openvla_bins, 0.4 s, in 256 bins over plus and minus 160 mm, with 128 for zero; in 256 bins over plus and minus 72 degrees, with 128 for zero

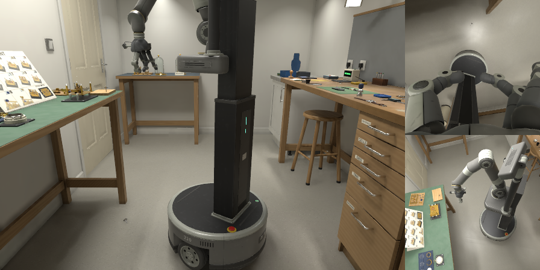R -342 -358 1478, 0 94 33, 27 -32 91, 32, tips 0 -29 158, 30 124 157, 0 26 160, -30 123 159. Base. Camera 1130, 0 -96 -30

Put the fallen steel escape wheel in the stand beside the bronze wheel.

128 132 129 128 128 128 53 128 128 128 128 128 128 128 128 128 128 128 128 128 128 128
